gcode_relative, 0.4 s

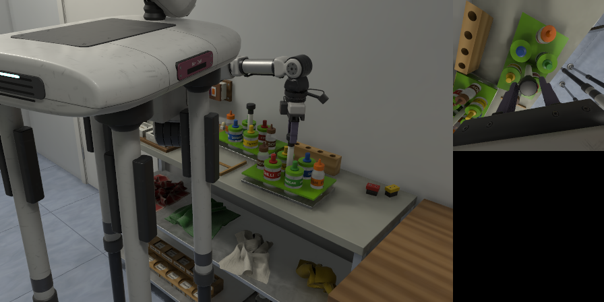R 522 -258 183, 0 0 -100, -90 -44 0, 43. Base. Camera -710 -616 709, 82 39 -42, 44 -90 2

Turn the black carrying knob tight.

G91 G1 X-0.2 Y0.0 Z0.0 A0.3 B0.2 C47.2 S43.1
